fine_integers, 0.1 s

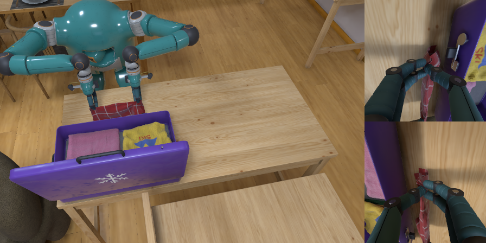R 493 -46 98, 19 -1 -98, -98 0 -19, 0, tips 0 -7 144, 12 4 146, -12 3 146. L 492 161 100, 21 -1 -98, 98 0 21, 0, tips 0 7 145, 12 -6 146, -12 -4 146. Base. Camera 1424 168 1097, -60 14 -79, 21 98 1
49298,-4557,9799,-21234,21220,-2150,0,0,-680,14438,1151,441,14591,-1152,330,14578,49165,16107,9992,21097,21062,2121,0,0,699,14484,1152,-596,14612,-1151,-369,14636,0,0,0

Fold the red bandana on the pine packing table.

47986,-4546,8800,-21226,21203,-2211,54,0,2182,12534,1152,-1888,13249,-1152,-1917,13265,47853,16121,8993,21093,21039,2174,0,0,-2325,12501,1151,1796,13217,-1151,2008,13222,2,-2,0
